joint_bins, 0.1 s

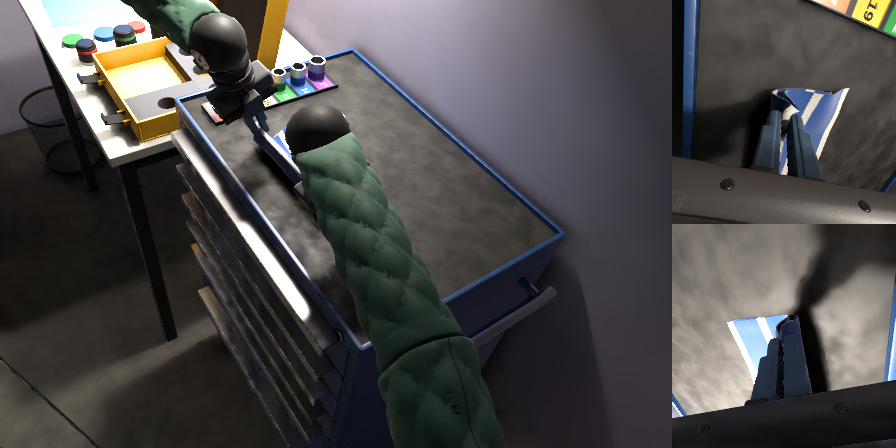R joints 78 20 -89 108 -121 84 -16, 709 131 1019, 32 9 -94, -91 -25 -33, 3. L joints 93 73 -108 130 -119 73 -12, 634 384 1019, 33 9 -94, 91 25 34, 8. Torso joints 782. Base. Camera 425 -411 1688, 30 59 -75, 93 -35 9

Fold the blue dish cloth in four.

125 130 125 134 120 127 133 0 124 130 126 134 115 126 136 16 128 128 128 128
